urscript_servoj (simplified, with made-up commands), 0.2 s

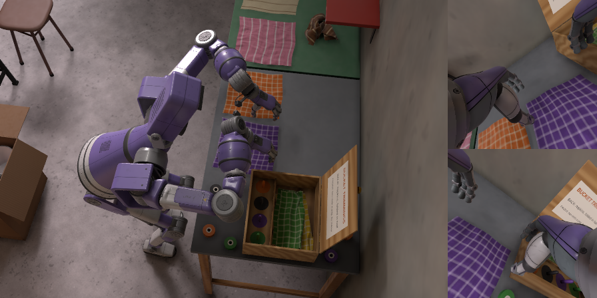R joints 137 15 -82 113 67 -100 94, 482 58 935, 0 0 -100, 100 0 0, 66, tips 15 6 124, 21 87 126, 4 87 125, -13 88 122. L joints 128 72 -72 131 72 -85 58, 482 235 933, 0 -1 -100, -100 0 0, 67, tips 15 -6 125, 21 -88 126, 4 -87 126, -12 -89 122. Torso joints 267. Base. Camera 481 -859 2583, -7 49 -87, 99 14 -1
right: servoj([2.3912, 0.2574, -1.4387, 1.9704, 1.1624, -1.7434, 1.6447])
right: rq_move(79)
right: set_thumb([0.015, 0.006, 0.124])
right: set_index([0.021, 0.087, 0.126])
right: set_middle([0.004, 0.087, 0.125])
right: set_ring([-0.013, 0.088, 0.122])
left: servoj([2.2412, 1.2483, -1.2578, 2.2817, 1.2577, -1.4833, 1.0208])
left: rq_move(78)
left: set_thumb([0.015, -0.006, 0.125])
left: set_index([0.021, -0.088, 0.126])
left: set_middle([0.004, -0.087, 0.126])
left: set_ring([-0.012, -0.089, 0.122])
set_torso([0.267])
set_base([0.000, 0.000, 0.0000])

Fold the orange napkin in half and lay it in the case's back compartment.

right: servoj([2.3908, 0.2346, -1.4438, 1.9632, 1.1616, -1.7433, 1.6617])
right: set_ring([-0.013, 0.087, 0.122])
left: servoj([2.2350, 1.2744, -1.2556, 2.2883, 1.2635, -1.4735, 1.0048])
set_base([0.000, 0.000, 0.0001])
